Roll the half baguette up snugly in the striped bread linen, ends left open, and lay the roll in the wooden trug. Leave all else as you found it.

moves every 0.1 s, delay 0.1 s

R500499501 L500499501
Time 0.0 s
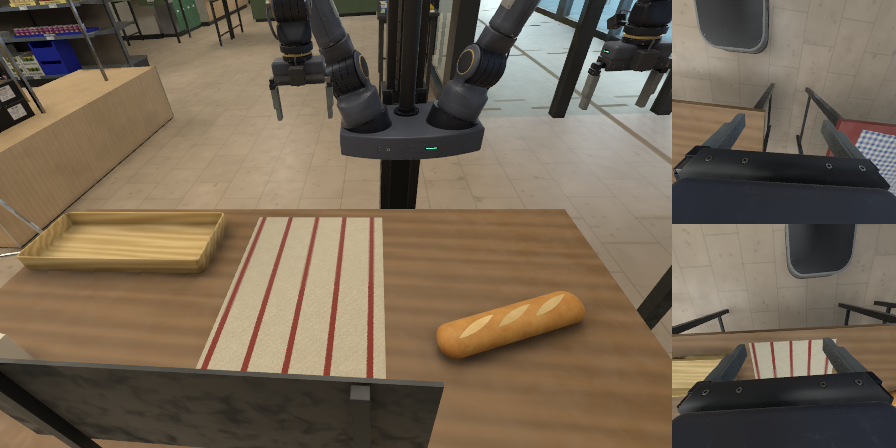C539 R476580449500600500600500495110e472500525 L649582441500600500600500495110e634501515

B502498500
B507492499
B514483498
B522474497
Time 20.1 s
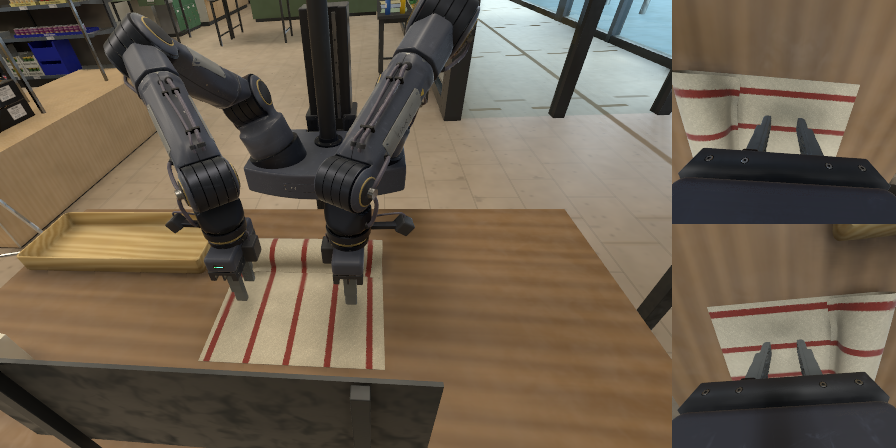C539 R449626351500600501508499600036e415537411 L499626346500600501491501400036e537533402

R497513452 L497512452
R497515463 L497515464
R498516475 L498517475
R499515485 L498515485
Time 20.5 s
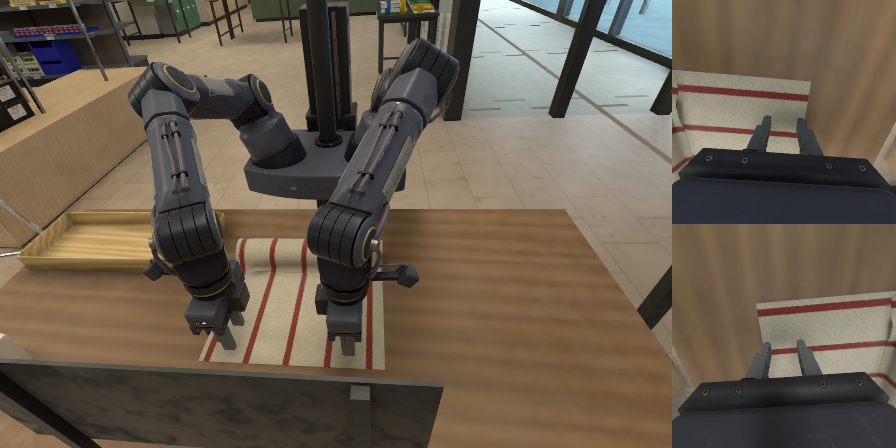C539 R447632332500600501508499600036e423553403 L497632328500600501491501400036e530550394

R500511493 L500511492
R500507497 L500506497
hold
hold
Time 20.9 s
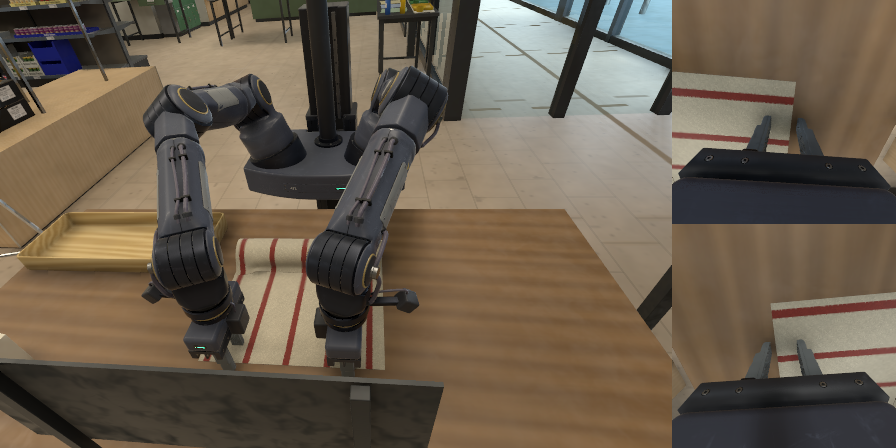C539 R447636329500600500508500600036e425558402 L497636324500600500491500400036e528554393

hold
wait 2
R499500503 L499500503
L499501505500499500500
R498501503 L500501504
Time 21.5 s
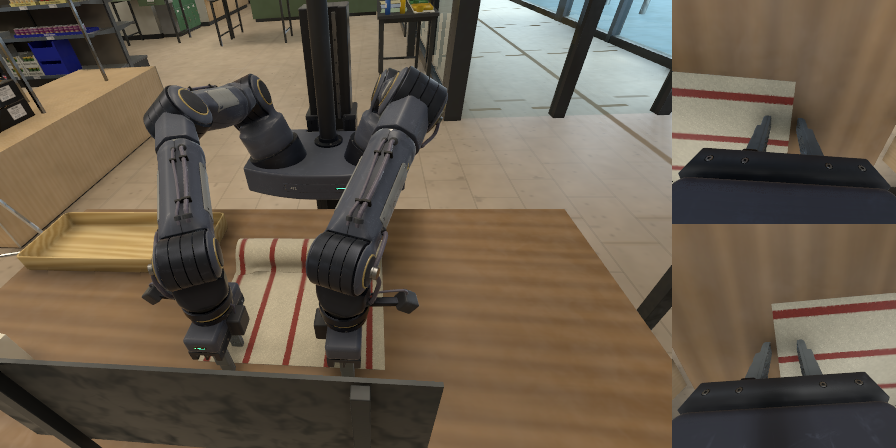C539 R447637329500600500508500600036e424557402 L497636325500600500491500400036e528553393

L500502503
R500502502
R500502501500499500464 L500501502500500500464
hold
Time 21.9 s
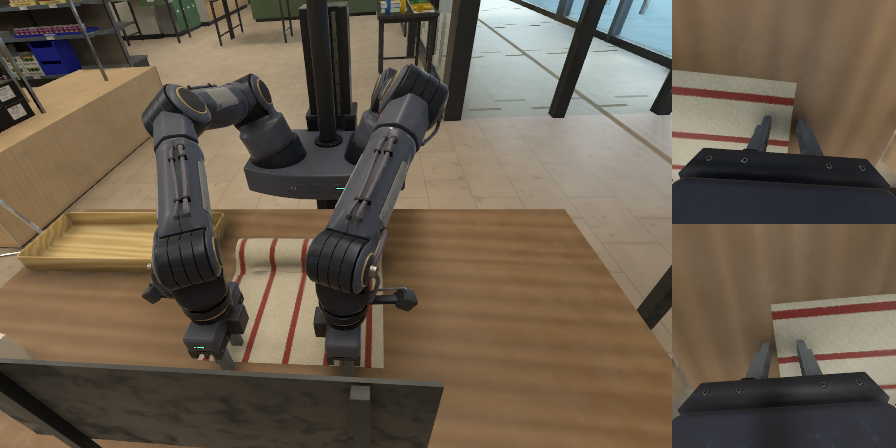C539 R447637329500600500508500600037e424557402 L496636325500600500492500400036e528553393

R500501501500500500500
hold
R500501501
hold
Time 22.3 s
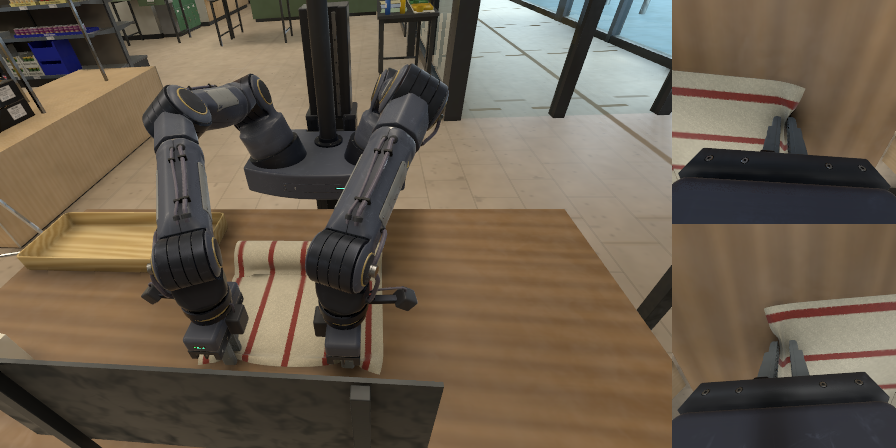C539 R447637329500600500508500600003e424557402 L496636325500600500492500400002e528553393

hold
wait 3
R500495503 L501495503
R500487506 L501488505
R501474510 L501475509
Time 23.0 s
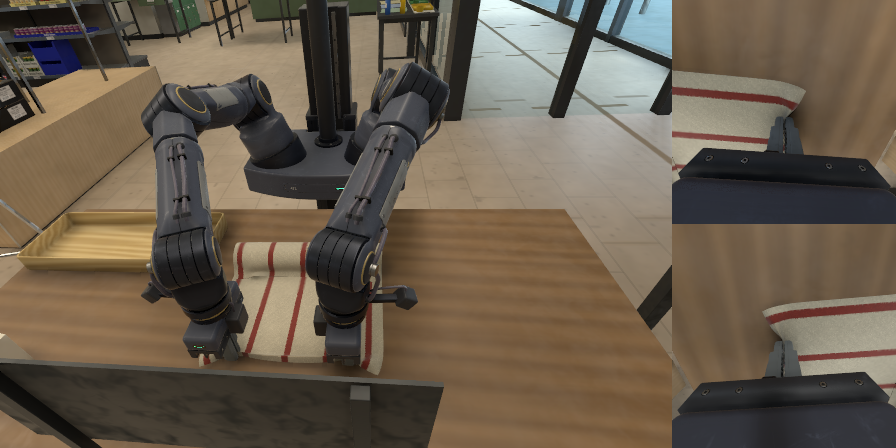C539 R447635330500600500508500600002e423555402 L497635326500600500492500400002e529551394

R501464513 L501465513
R501458519 L502459519
R501457525 L502457525
R502455533 L502455533
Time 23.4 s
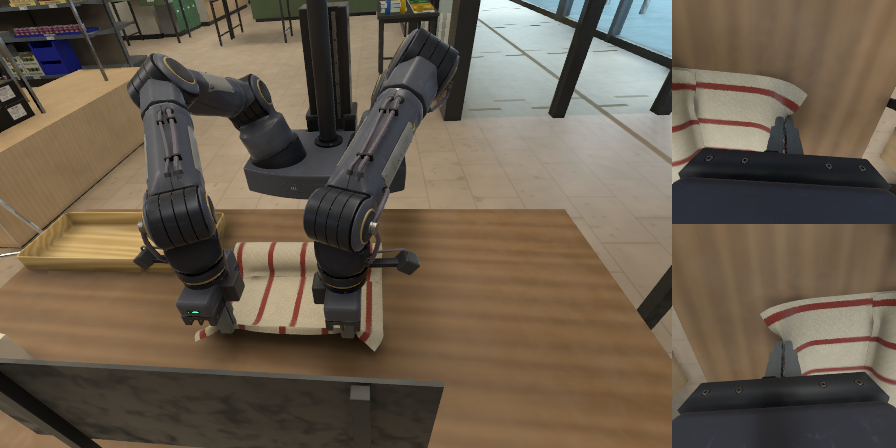C539 R447619337500600500508500600002e419541409 L497619333500600500492500400002e533537400

R502456540 L502457540500500500500
R502460547 L502461546
R503467552 L503467552
R503476557 L503476558
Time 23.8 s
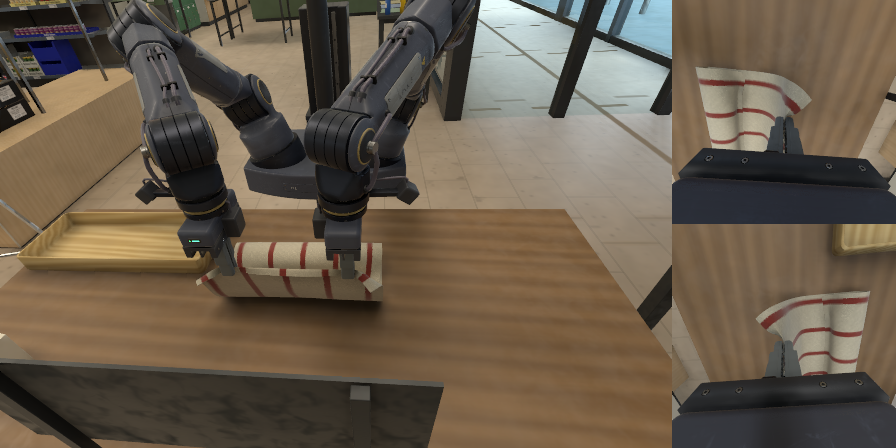C539 R449603355500600499508501600002e413523423 L499603352500600499492499400002e541519414

R503483561 L503483561
R503490564e484473540 L503490564
R503496564 L503496564
R503505562 L503505561
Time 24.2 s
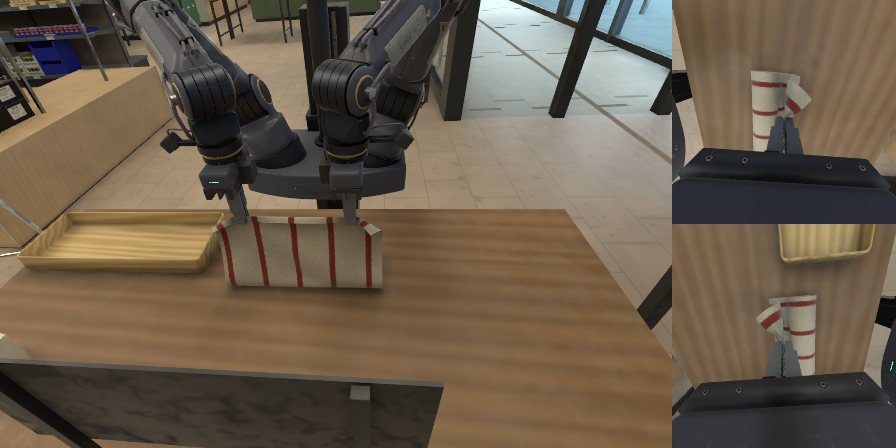C539 R450598381500600499508501600002e407511440 L500598377500600499492499400002e548507431

R504513561 L504513560
R503521555 L503522555
R503527549 L503528549
R502532538 L502531538
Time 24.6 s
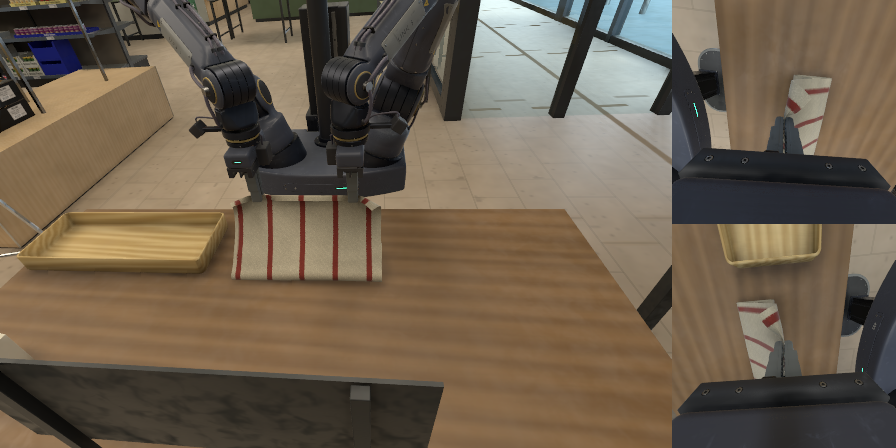C539 R452606404500600500508500600002e406505451 L502607400500600499492499400002e551503441

R502534529 L502533529
R501534520 L501534521
R501535516 L501536517
R501533513 L501533513
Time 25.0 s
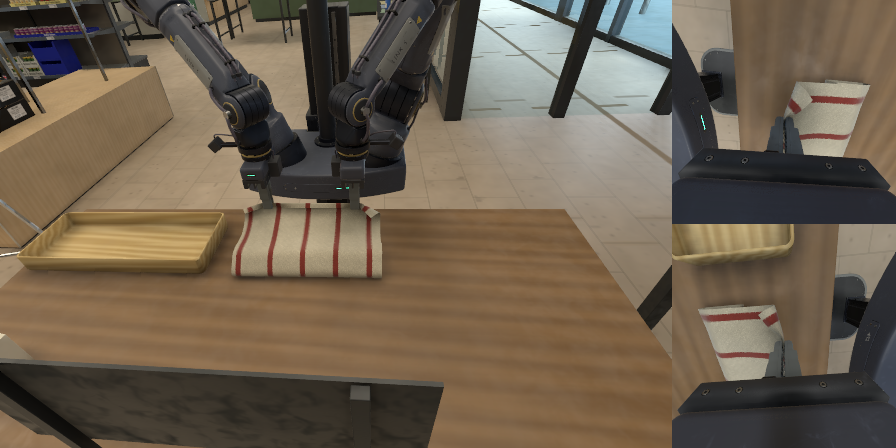C539 R453620413500600500508500600002e408507446 L503621409500600500492500400002e548504436

R501531513 L501531512
R500522510 L500522510
R500515508 L500515508
R500507504 L500507504
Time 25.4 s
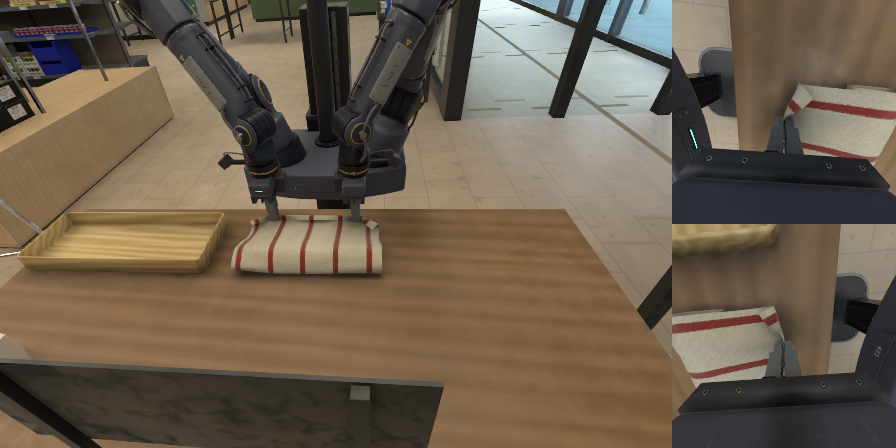C539 R453631417500600500508500600002e411510439 L503631413500600500492500400002e542507430

hold
hold
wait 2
R500499501500500500528 L501499501500500500528
hold
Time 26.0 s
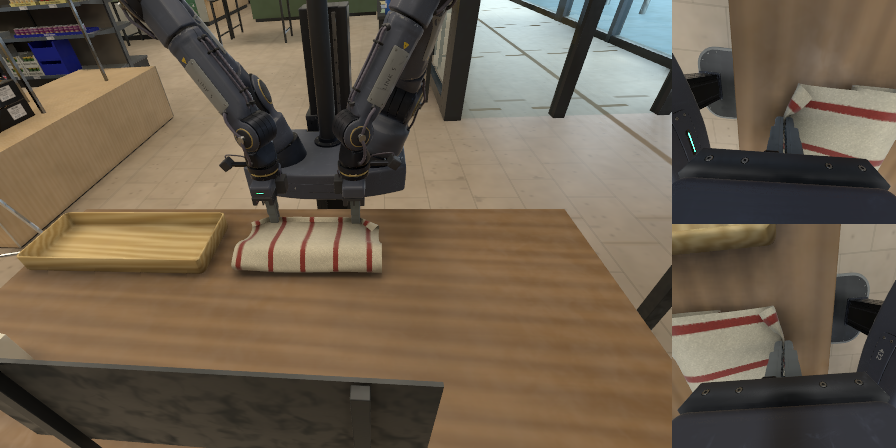C539 R453632417500600500508500600002e412510438 L503632413500600500492500400002e542507429

hold
L500500501
hold
hold
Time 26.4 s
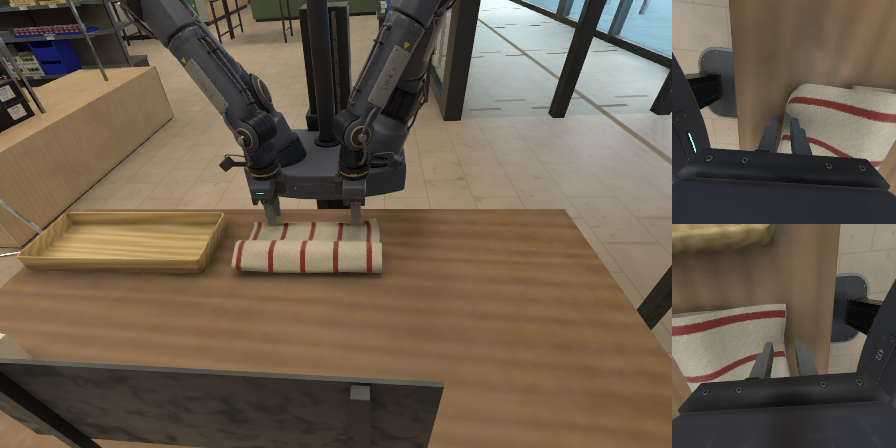C539 R453631417500600500508500600030e412510438 L503632413500600500492500400030e542507429

hold
hold
R500497500 L500496501
R500491500 L500490501
R503483498 L503481500500499500500
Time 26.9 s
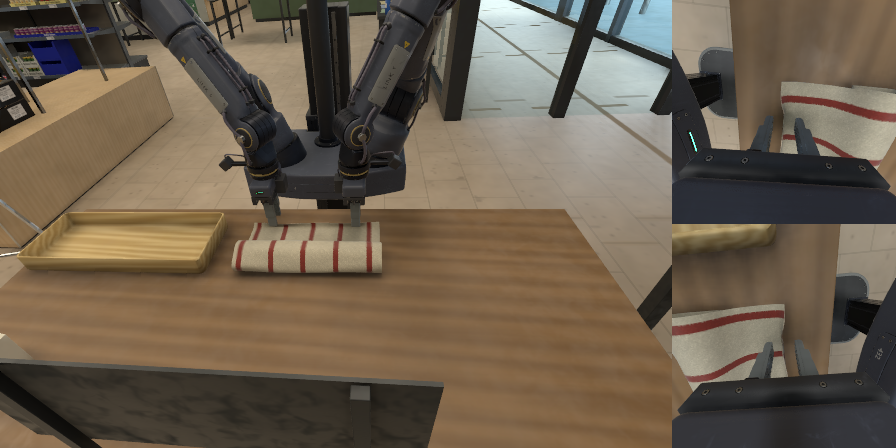C539 R453631417500600500508500600030e411510439 L503631413500600500492500400030e542507429

R508475492 L508472499
R515473482500499500540 L516467496500500500540
R523475471500499500540 L525466492500500500540
R529482462500500500540 L533469489500500500540
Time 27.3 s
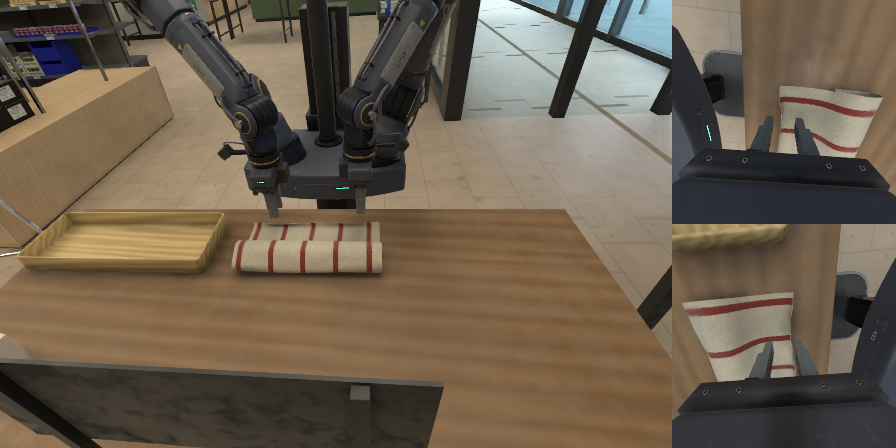C539 R459620410500600500507500600032e411508442 L510618411500600500493500400031e553502443

R532490458500500500540 L538474489500500500540
R530496458500500500540 L540479489500500500540
R529500459499500500540 L540482489500500500534
R523502466499500500533 L534486491
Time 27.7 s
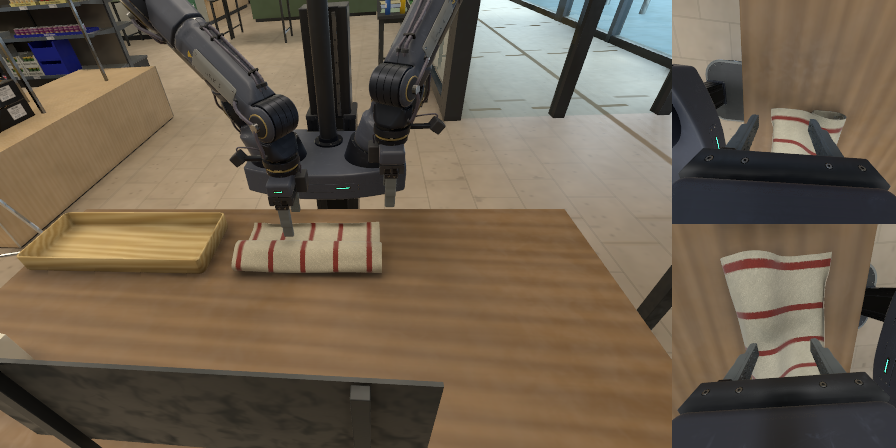C539 R470617393500600501507499600082e417513432 L524609406499600500493500400079e560500454

R517501475 L525491494
R509500486 L513495497500500499500
L505497499
R500500500
